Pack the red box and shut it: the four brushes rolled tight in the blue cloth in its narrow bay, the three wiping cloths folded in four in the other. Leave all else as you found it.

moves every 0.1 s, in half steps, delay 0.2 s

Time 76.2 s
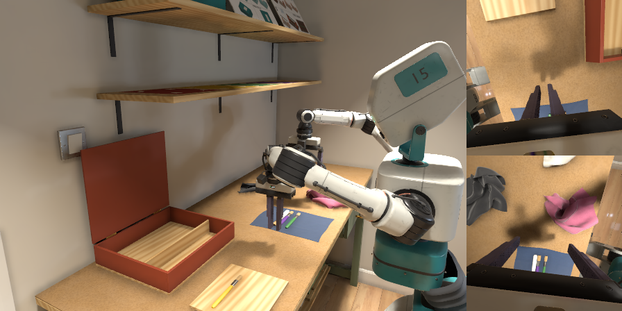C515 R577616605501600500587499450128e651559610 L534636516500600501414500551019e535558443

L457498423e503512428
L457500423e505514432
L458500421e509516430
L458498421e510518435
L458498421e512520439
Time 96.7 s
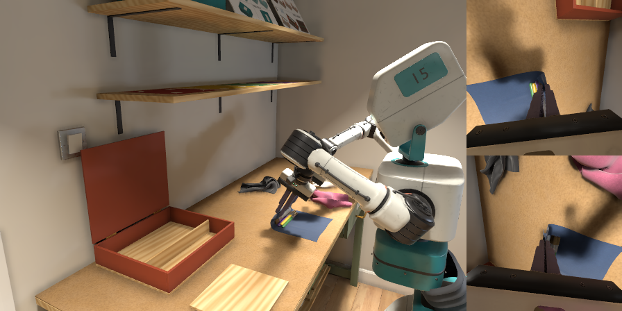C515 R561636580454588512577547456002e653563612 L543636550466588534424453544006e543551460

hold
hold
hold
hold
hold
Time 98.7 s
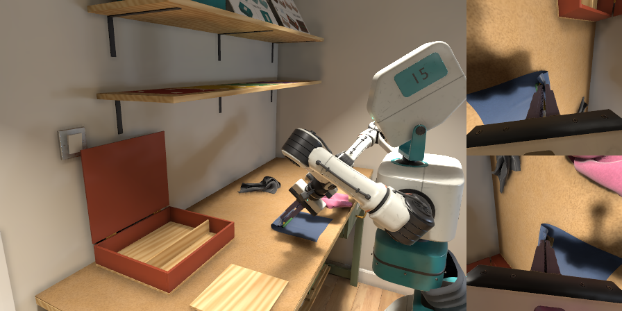C515 R565641577435574517565566462002e660569615 L548641547453575547435435538006e544551462

R507510497503502507500 L505510496504500505500
hold
L501502498501498503500
hold
hold
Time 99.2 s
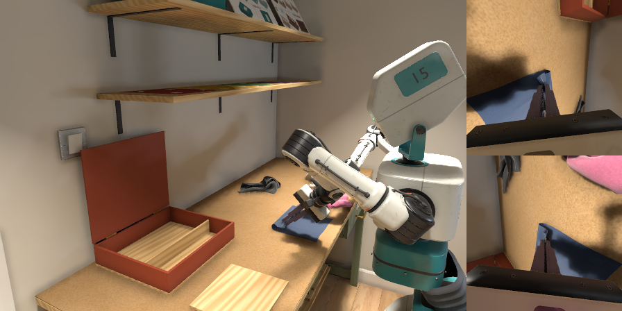C515 R566644576431569520561571464002e660573617 L549644547449570550439429535006e545552466

R502500501502500501511
hold
hold
hold
R500500500
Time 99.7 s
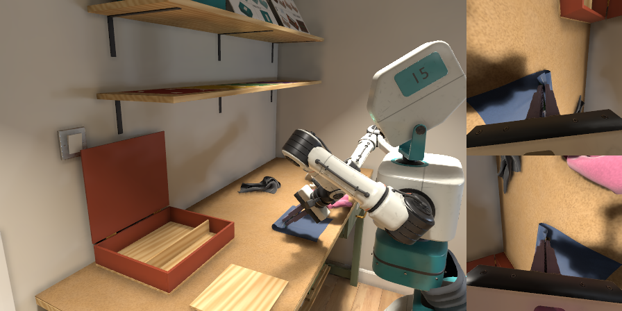C515 R567644577430569520560571465012e660574617 L549644546448569550439429535006e545552467

hold
hold
R505500496499500497500
R513502491499500494505
R519498486495500492500
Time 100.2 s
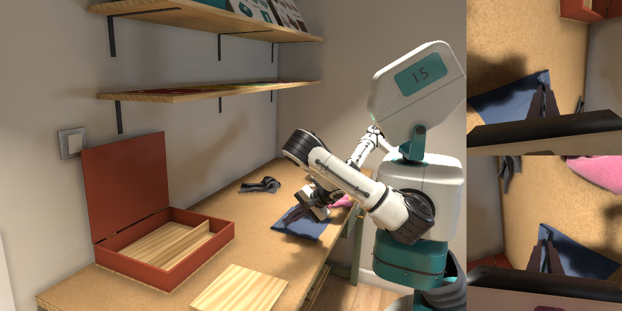C515 R567644577431569520561571465013e660574617 L549644546448569550439429535006e545552467

R521494485491500487514
R517488487491500485500
R508482491492500483522
R496480495491500480500
R488478497492502479510e479460484
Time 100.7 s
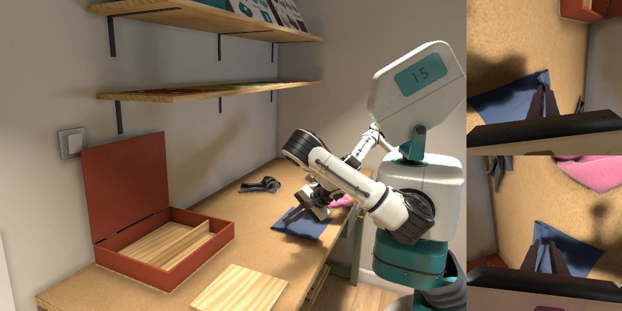C515 R571642573438577516568562461036e662570616 L549644547448569550439429535006e545552467

R486476496492502479500e476460482
R486476496490502479508
R485482498490502479500
R483492496491500477508
R481500497491500477500
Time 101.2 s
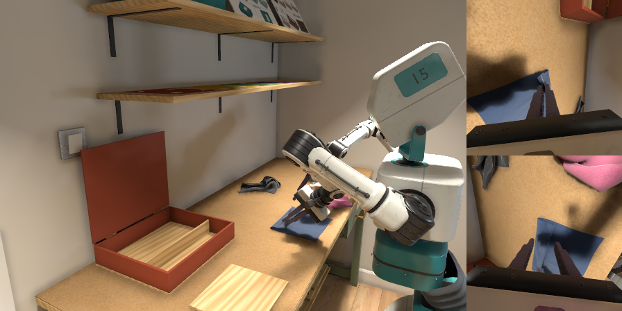C515 R568636572455589509578544455054e657561612 L549644546448569550439429535006e545552467

R478506498491502477507
R476506497492502479500
R476506497492500479507
R478506498491500477500
R478506498491502477504
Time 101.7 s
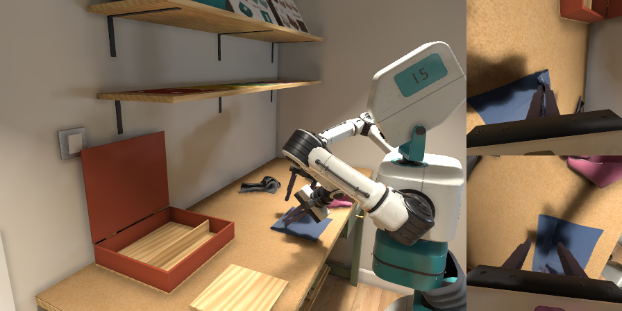C515 R562636571475597502585523452076e645559608 L549644546448569550439429535006e545552467

R482504498494502484500
R488504497496500488500e472498485
Re485496490
hold
hold
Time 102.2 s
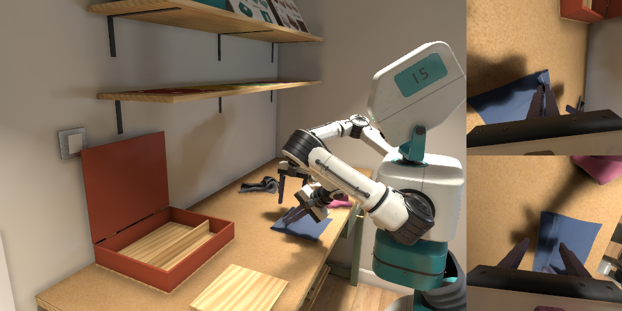C515 R558637571492600495587505450080e632561604 L549644547448569550439429535006e545552467

R497502501500500500497
R494506501499500497491
R493512500500500496500
R491516499500500496486
R488516500500502496500
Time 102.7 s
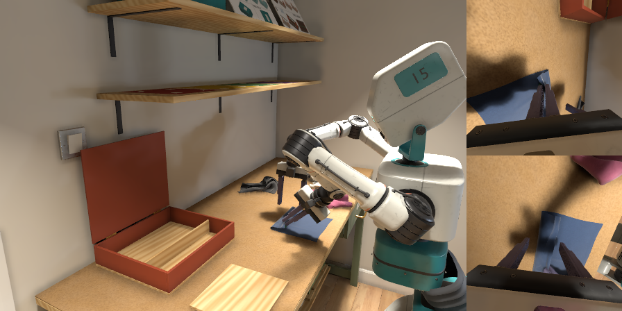C515 R557638571493600495587503450080e631561603 L549644546448569550439429535006e545552467

R490516501500502496500
R493516500
R496518500501500498500
R497518501
R500520500500500500497
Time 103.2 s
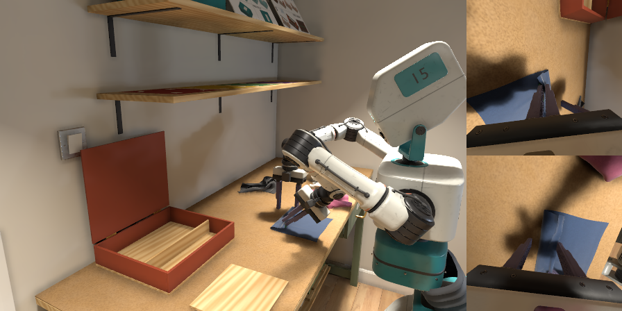C515 R555643571497600495586500449066e626564601 L549644547448569550439429535006e545552467

R502520501500500500497
R500518500500500500497
R500514500
R500512500
hold
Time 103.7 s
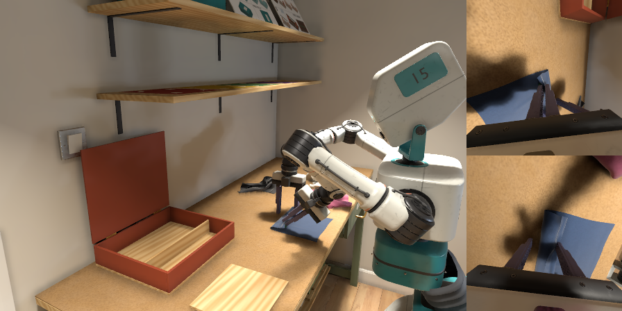C515 R554648571497600495586500450063e625566601 L549644547448569550439429535006e545552467

hold
hold
hold
hold
hold
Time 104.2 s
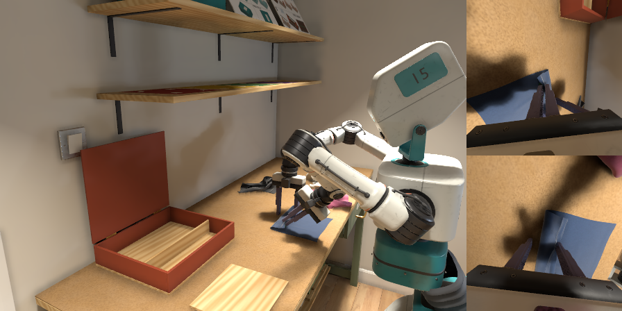C515 R554649571497600495586500450063e625567602 L549644547448569550439429535006e545552467

R503502499500500500496
R506502499
R507500497500500500496
R505500496
R504500498502500501496e501492498
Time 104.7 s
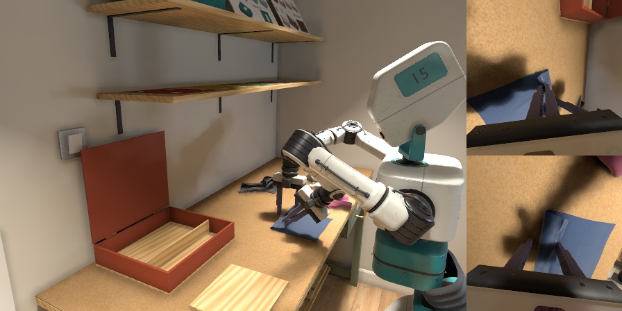C515 R555649570497600495586500449062e625567602 L549644547448569550439429535006e545552467

Re501492498
R500500500500500500496 L500500500
hold
R498500499500498500496
hold
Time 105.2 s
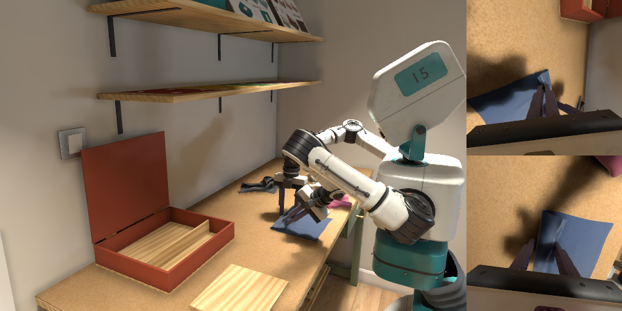C515 R556649570497600496586500449051e626566602 L549644547448569550439429535006e545552467

R500500500500500500496
hold
R500500500500500500496
hold
R500500500500500500496
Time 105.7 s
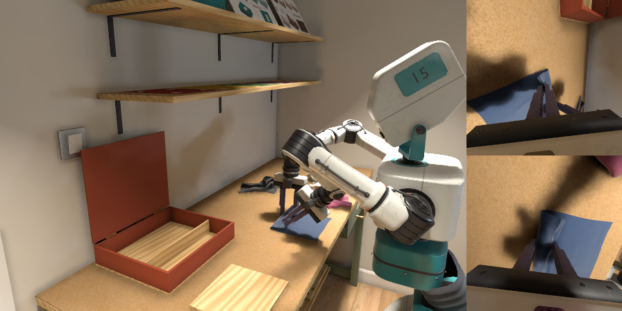C515 R556649570497600496586500450039e625566602 L549644547448569550439429535006e545552467

hold
R499500502500500500496
hold
R500502500500500500496
hold
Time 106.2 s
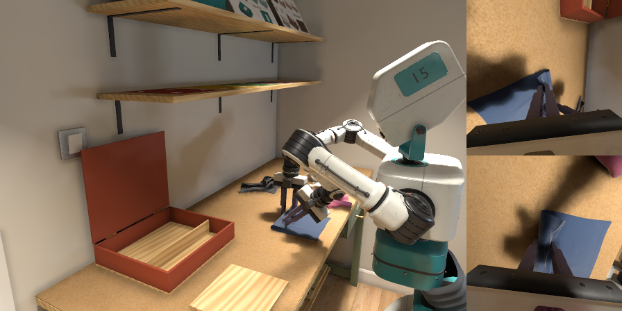C515 R556649570497600496586500450032e625566602 L549644547448569550439429535006e545552467

R500502500500500500496
R500502500500500500505
hold
hold
hold
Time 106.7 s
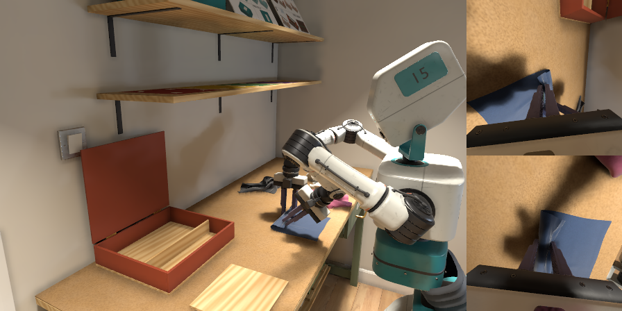C515 R556649570497600496586500450031e625566602 L549644547448569550439429535006e545552467

hold
hold
hold
hold
hold
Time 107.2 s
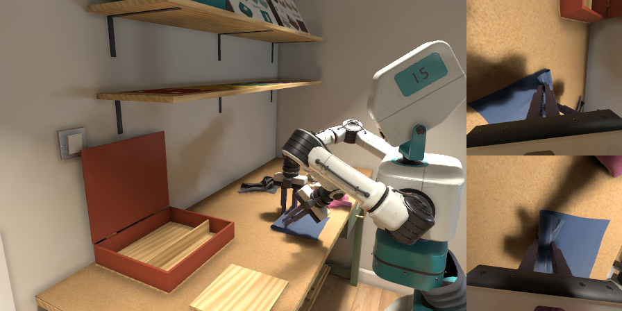C515 R556649570497600496586500450031e625566602 L549644547448569550439429535006e545552467

hold
hold
hold
hold
hold
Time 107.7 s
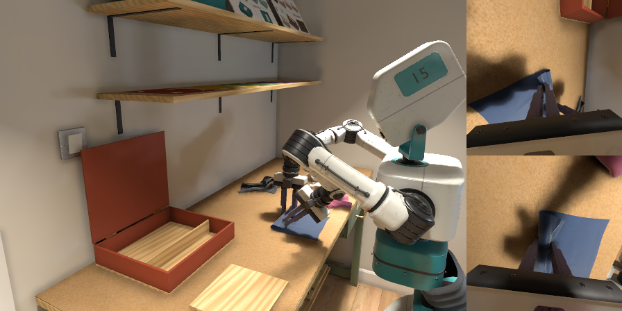C515 R556649570497600496586500450031e625566602 L549644547448569550439429535006e545552467

hold
hold
hold
hold
hold
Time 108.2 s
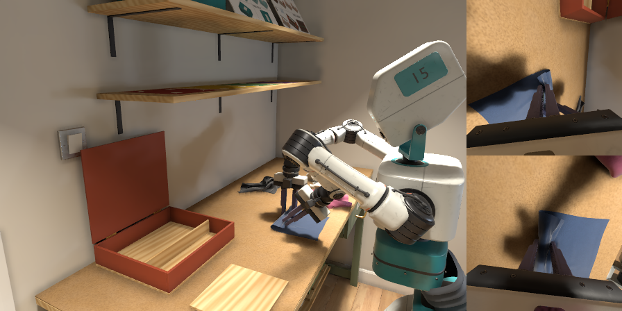C515 R556649570497600496586500450031e625566602 L549644547448569550439429535006e545552467

hold
hold
hold
hold
hold
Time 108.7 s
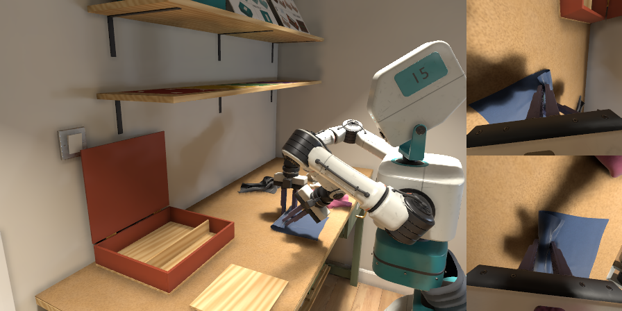C515 R556649570497600496586500450031e625566602 L549644547448569550439429535006e545552467

hold
hold
hold
hold
hold
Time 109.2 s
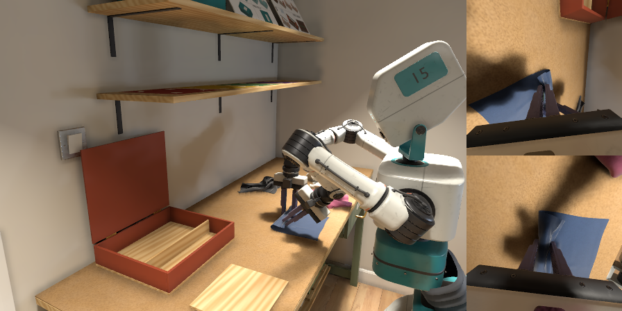C515 R556649570497600496586500450031e625566602 L549644547448569550439429535006e545552467

hold
hold
hold
hold
hold
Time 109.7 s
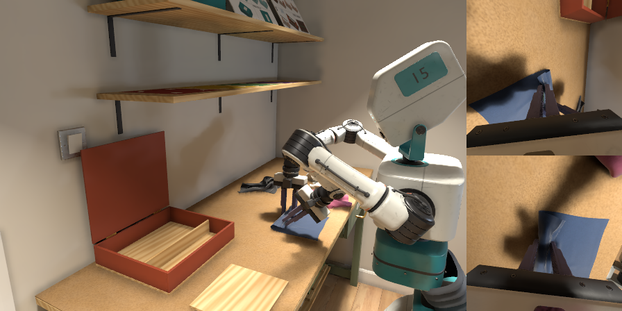C515 R556649570497600495586500450031e625566602 L549644547448569550439429535006e545552467

hold
hold
hold
hold
hold
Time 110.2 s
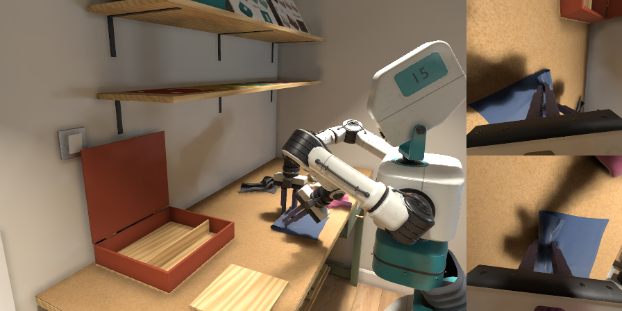C515 R556649570497600495586500450031e625566602 L549644547448569550439429535006e545552467

hold
hold
hold
hold
hold
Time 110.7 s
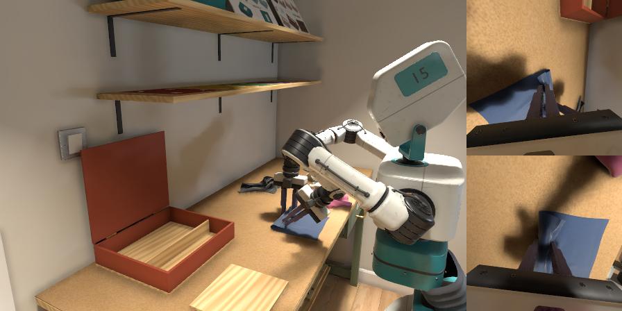C515 R556649570497600495586500450031e625566602 L549644547448569550439429535006e545552467

hold
hold
hold
hold
hold
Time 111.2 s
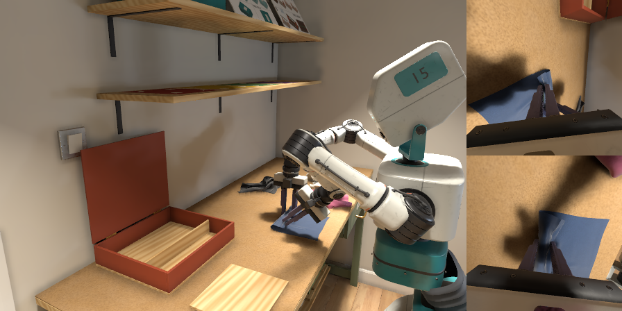C515 R556649570497600495586500450031e625566602 L549644547448569550439429535006e545552467

hold
hold
hold
hold
hold
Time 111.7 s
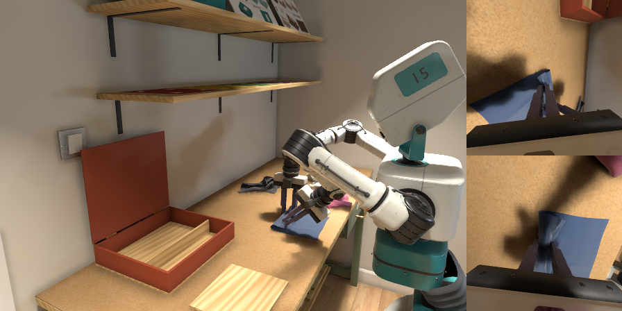C515 R556649570497600495586500450031e625566602 L549644547448569550439429535006e545552467

hold
hold
hold
hold
hold
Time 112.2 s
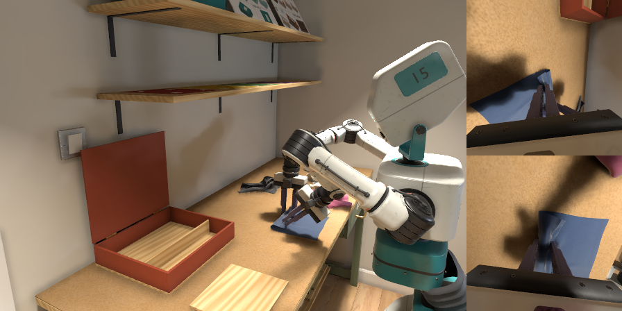C515 R556649570497600495586500450031e625566602 L549644547448569550439429535006e545552467

hold
hold
hold
hold
hold
